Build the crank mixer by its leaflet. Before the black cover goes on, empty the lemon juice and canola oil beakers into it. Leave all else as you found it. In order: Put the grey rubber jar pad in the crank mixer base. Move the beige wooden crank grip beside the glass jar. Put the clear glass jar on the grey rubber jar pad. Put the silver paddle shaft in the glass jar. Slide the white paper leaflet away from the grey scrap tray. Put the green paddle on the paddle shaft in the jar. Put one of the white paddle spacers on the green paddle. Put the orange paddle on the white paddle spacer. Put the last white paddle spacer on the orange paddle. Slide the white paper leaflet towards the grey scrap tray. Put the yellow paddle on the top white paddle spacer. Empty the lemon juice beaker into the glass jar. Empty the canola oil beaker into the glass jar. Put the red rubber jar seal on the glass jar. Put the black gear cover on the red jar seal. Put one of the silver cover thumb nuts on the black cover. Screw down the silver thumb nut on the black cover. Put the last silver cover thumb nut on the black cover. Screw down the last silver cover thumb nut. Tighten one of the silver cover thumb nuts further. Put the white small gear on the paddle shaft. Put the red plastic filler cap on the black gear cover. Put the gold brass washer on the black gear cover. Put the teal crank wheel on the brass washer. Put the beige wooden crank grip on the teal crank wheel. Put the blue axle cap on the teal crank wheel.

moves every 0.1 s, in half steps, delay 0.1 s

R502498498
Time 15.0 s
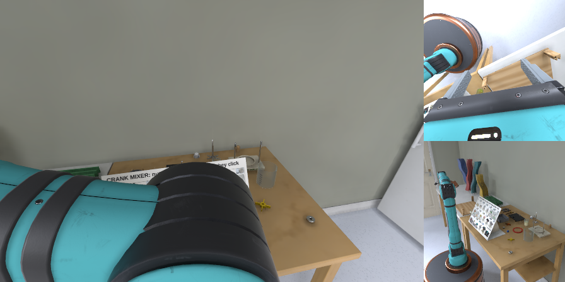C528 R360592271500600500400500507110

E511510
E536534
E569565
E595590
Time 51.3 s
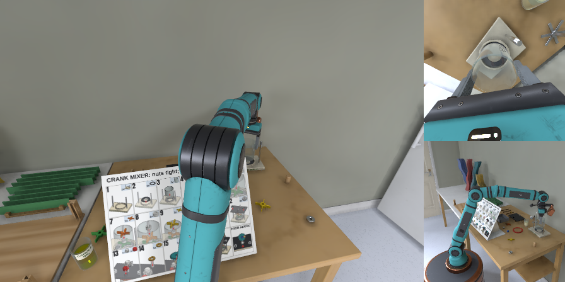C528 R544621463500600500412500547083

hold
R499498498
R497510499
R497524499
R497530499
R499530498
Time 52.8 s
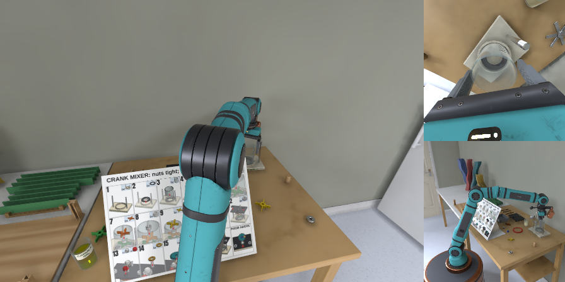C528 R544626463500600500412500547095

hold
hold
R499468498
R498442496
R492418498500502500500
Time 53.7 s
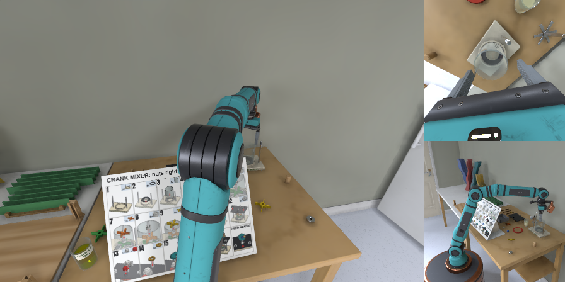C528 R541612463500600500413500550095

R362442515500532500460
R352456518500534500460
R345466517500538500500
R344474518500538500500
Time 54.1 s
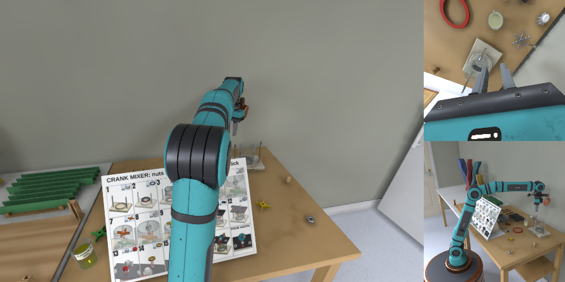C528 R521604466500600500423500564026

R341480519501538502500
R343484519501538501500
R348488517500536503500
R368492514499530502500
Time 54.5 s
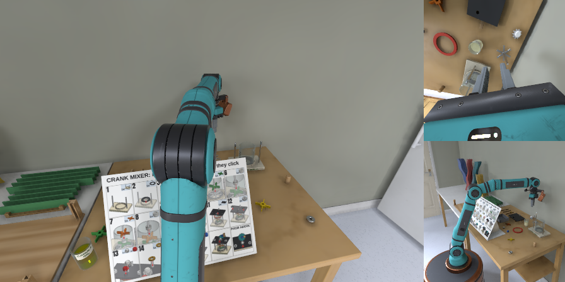C528 R497601469500600500437500578026

R396494511499524502500
R434496508500516500500
R466496501
hold
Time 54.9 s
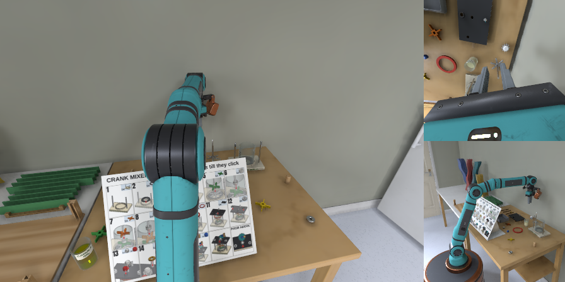C528 R481601471500600500448501585026

hold
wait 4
R504498498
hold
hold
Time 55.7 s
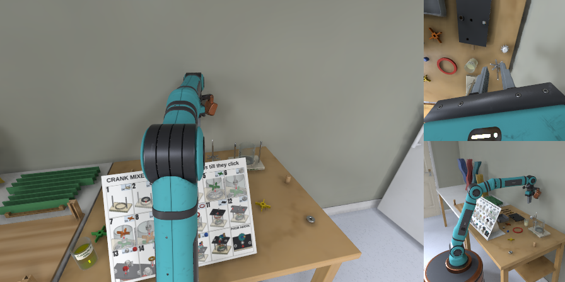C528 R480601471500600500449500586026

hold
hold
B500497500
B501490500
B502479500
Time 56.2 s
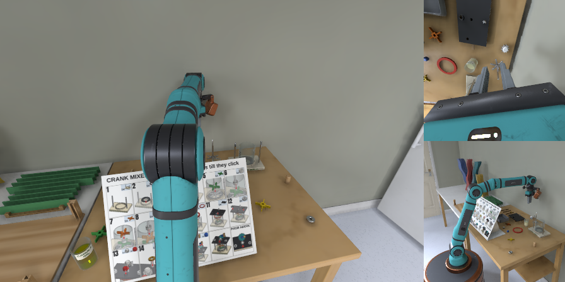C528 R481601471500600500449500586026

B503467501
B504456501
B505448501
B505441500
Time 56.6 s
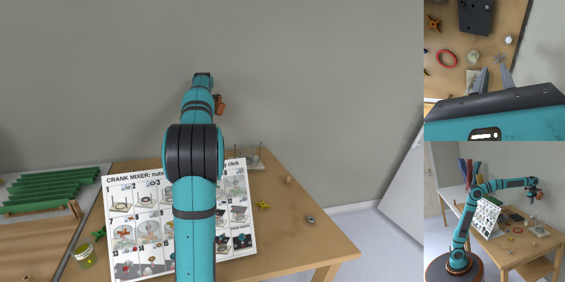C528 R495601471500600500449500586026

B506435501
B506431501
B507430501
B506431500
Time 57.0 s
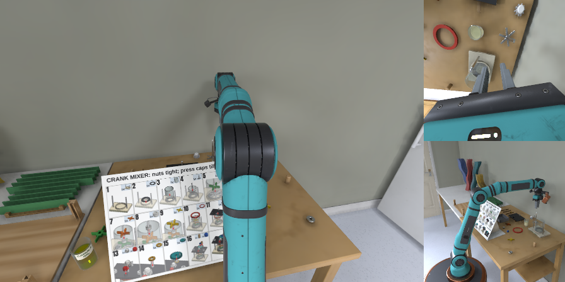C528 R518601472500600500448500586026

B506433500
B505438501
B505445501
B504453500
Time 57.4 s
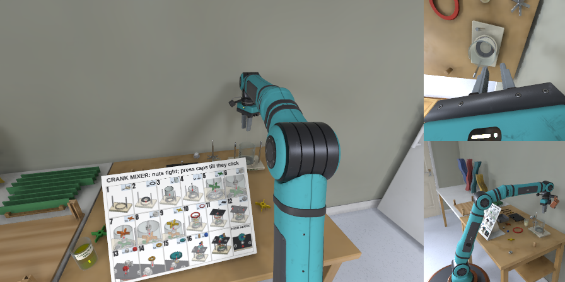C528 R549601472500600500448500585026

B504463500
B503474500
B501486500
hold
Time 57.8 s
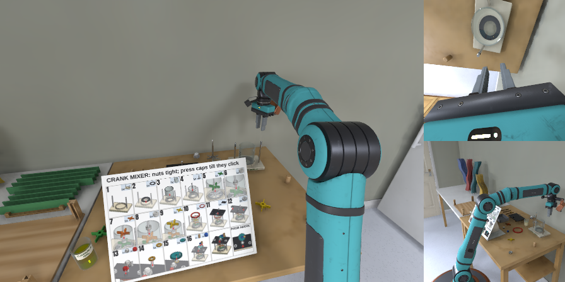C528 R562601473500600500448500585026

hold
hold
hold
hold
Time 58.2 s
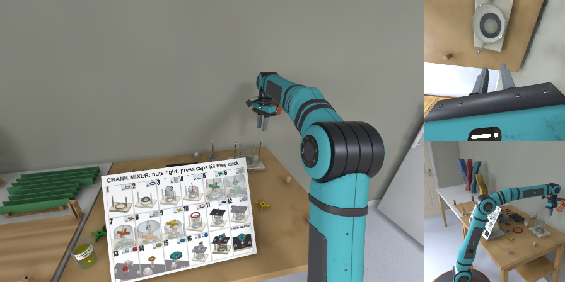C528 R563601473500600500448500585026

hold
R478498501500506500500
R450498505500512500500
R415500510500522500500
R386502513500528500500
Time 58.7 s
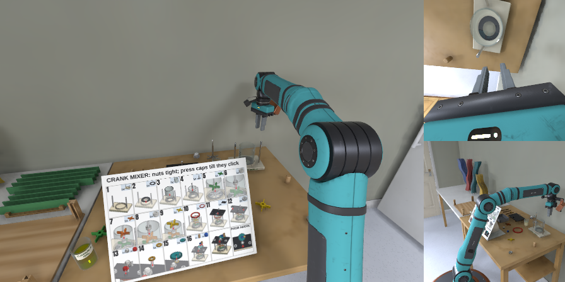C528 R559601473500600500451500587026

R369504515500534500500
R358506517500536500500
R355508518500536500500
R354512518500536500500
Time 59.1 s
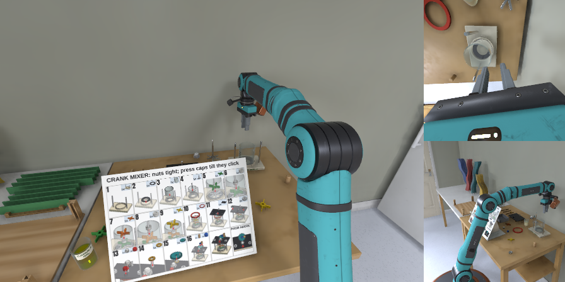C528 R536602476501600500469501595026

R356516517502536501500
R358522518501536502500
R364528515502534502500
R376536515500532502500
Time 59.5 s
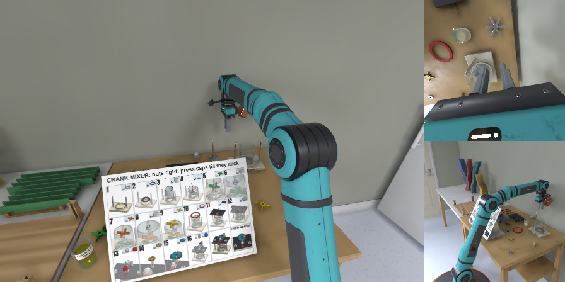C528 R514605479501600500488500599026

R402544510500526502500
R433544507500518500500
R464532502
R484516500
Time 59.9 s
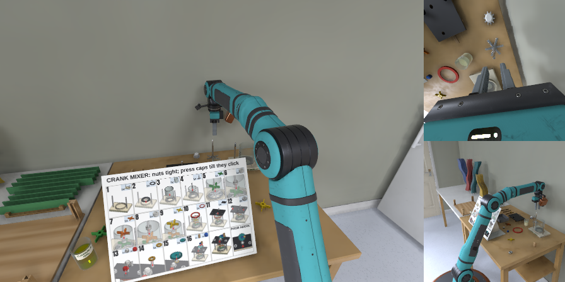C528 R502611481501600500499500600026

hold
R498500498
hold
hold
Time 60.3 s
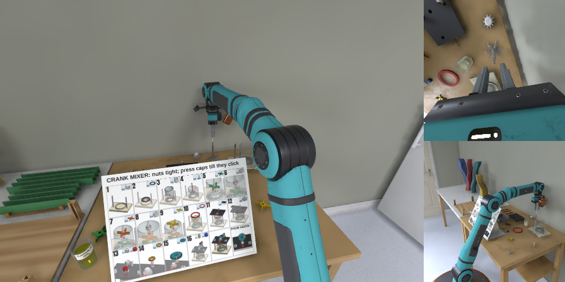C528 R500613481501600500500500600026

R502504498500478502500
R502512498500456502500
R502518498500434502500
R500522498500424500500
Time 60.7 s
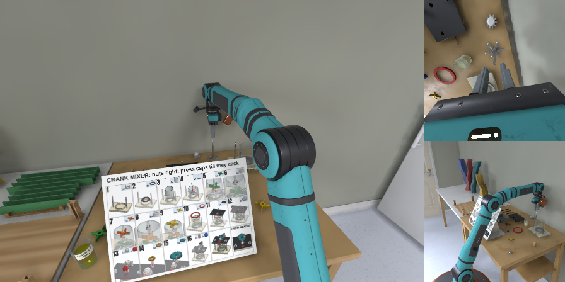C528 R500615481500600500483500599026

R500526498500430500500
R501532498500444500500
R501540498500466500500
R501548498
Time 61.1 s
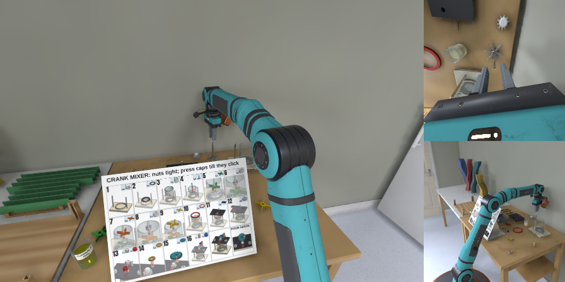C528 R500619481500600500454501589026

R501554498
R501556498
R502556497
R502552497
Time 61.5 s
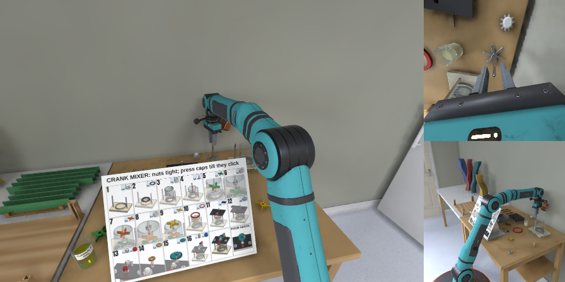C528 R500627481500600500450501587026

R502538497
R501520498502500501474
hold
hold
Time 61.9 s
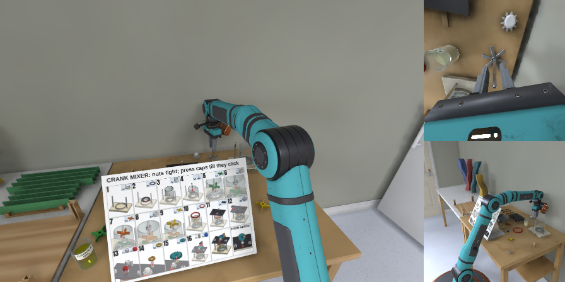C528 R500634481500600500450500587013

hold
R503494499
R503480499
R501462498
R502438497
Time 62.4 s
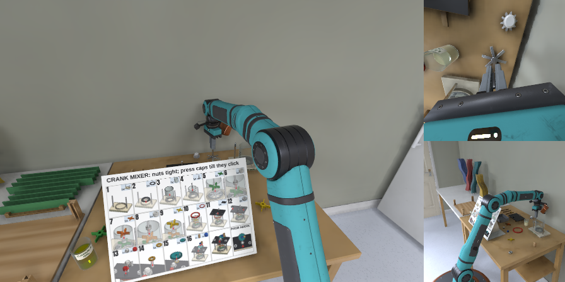C528 R500633481500600500450500587006

R502426497
R502424497
R501434498
R501454498
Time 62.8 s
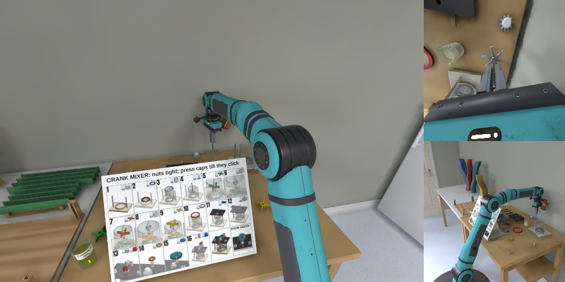C528 R500623481500600500450500587006

hold
hold
hold
hold
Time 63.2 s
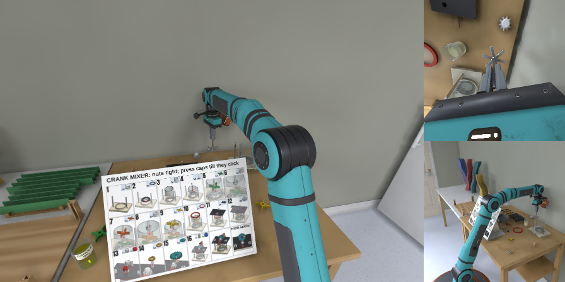C528 R500619481500600500450500587006

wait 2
R506472497500496500500
R516446493500488500500
R537414484500470500500
R559398472500452500500
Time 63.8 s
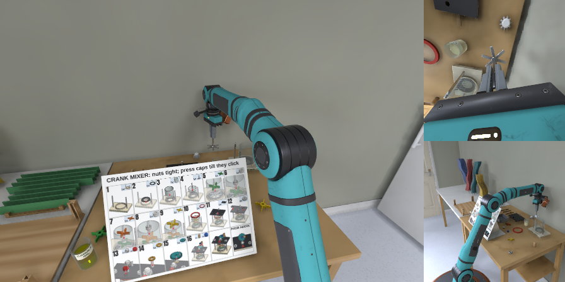C528 R501615481500600500447500585006

R583396464500432500500
R601404456500418500500
R615418450500408500500
R622432448500400500500
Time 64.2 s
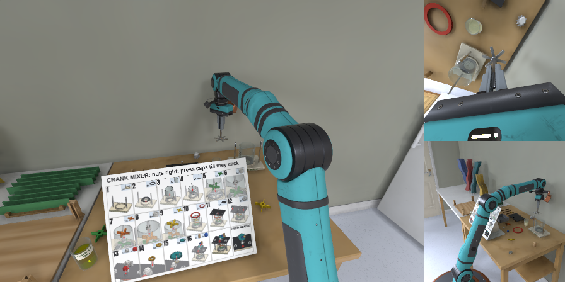C528 R513600476500600500421500561006

R627452445500396500500
R625470446500396500500
R616494450500404500500
R600516457500418500500
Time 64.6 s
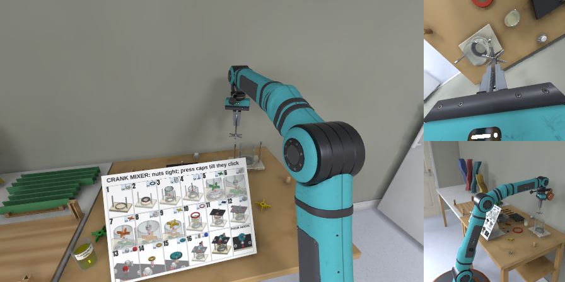C528 R532593468500600500401500512006

R574536468500440498500
R549546477500460498500
R526538487500478500500
R512522492
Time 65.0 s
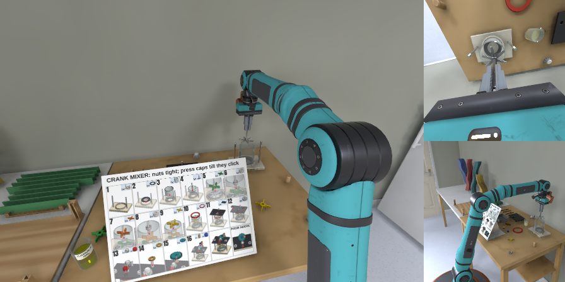C528 R543598463500600500402500480006

R505506495500496500500
R503500497
hold
hold
R500510498
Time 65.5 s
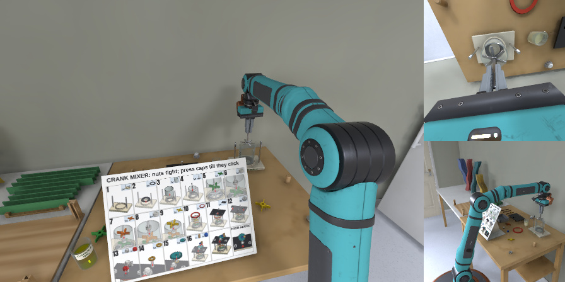C528 R544601463500600500403500477006

R500522498
R500530498
R500532498
R500538498
